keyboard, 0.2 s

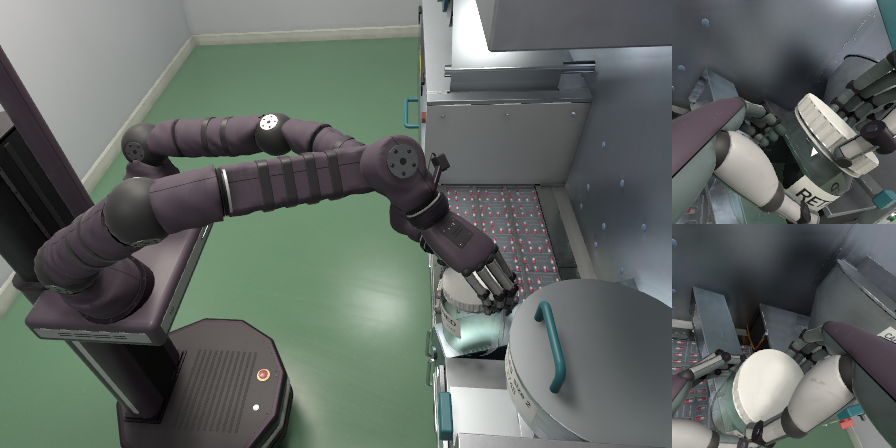R 164 633 492, 13 99 0, 76 -10 -65, 91, tips 25 -7 140, 18 99 140, 2 98 140, -12 93 136, -28 96 121. L 177 709 500, -8 20 -98, -99 13 11, 99, tips 16 13 141, 20 -100 140, 4 -101 140, -13 -99 136, -27 -99 120. Camera 1822, -6 70 71, 100 9 0

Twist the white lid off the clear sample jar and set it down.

R> k2 q18 x15 thumb -4 0 -1 index 1 -1 0 L> x15
